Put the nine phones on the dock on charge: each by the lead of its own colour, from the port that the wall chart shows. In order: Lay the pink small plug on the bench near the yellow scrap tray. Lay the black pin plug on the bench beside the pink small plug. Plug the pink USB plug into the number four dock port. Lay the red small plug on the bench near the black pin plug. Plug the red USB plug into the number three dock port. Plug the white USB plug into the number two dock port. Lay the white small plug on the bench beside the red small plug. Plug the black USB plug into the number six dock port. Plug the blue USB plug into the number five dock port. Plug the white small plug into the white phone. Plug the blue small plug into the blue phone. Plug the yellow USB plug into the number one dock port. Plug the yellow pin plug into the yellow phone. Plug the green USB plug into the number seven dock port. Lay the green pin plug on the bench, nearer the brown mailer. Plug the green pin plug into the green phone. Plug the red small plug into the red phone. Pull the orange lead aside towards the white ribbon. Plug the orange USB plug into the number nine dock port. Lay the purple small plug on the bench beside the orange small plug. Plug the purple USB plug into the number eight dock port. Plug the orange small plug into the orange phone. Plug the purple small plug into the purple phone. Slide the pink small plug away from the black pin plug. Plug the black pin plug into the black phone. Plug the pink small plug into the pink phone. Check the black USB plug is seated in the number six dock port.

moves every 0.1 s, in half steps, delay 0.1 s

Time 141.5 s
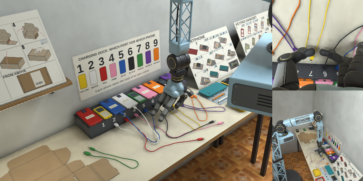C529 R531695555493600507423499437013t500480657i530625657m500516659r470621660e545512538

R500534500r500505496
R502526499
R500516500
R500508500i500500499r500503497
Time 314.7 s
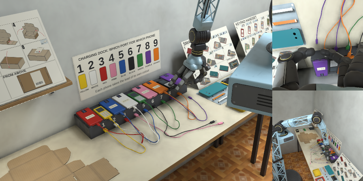C529 R560677589491599506411495454014t500480658i530625656m500517660r470625657e585501546

R502514499501484502500t500498500m500503500
R503530500501468502500
R506552501500460500500i500499501
R503566500502460499500
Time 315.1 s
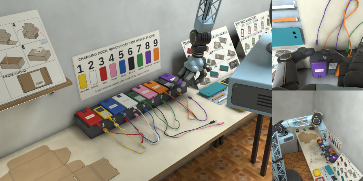C529 R561681589489599505420494441017t500479658i530625656m500519660r470625657e589507549

R502566499502474499500
R499556498501492502500
R499548498
R502542499
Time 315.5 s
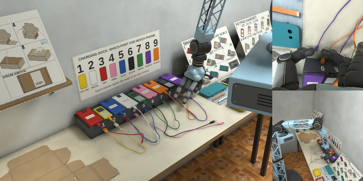C529 R561695589489599504430495429018t500478658i530624657m500520660r470625657e591519552

R502532499
R500524500
R500516500
R500508500
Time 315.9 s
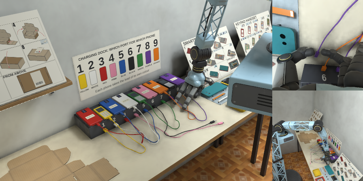C529 R561701589489599504429495429018t500479657i530625657m500520660r470625656e591524553

R499506498
Rt500499501
hold
Rt500498502
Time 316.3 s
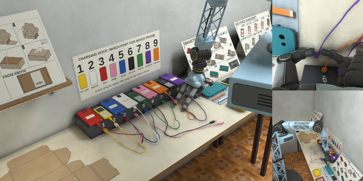C529 R561701590489599504429495429018t500479657i530625657m500520660r470625656e590524553

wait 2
Rt500502501m500497500
Rt500504501m500495500
hold
Rt500503501m500495500
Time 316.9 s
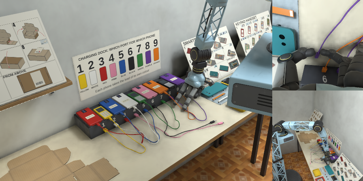C529 R561701590489599504429495429013t500481657i530625657m500517660r470625656e590524553

Rt500503501m500496500
Rm500496500
Rt500503501m500496500
Rt500503501m500496500
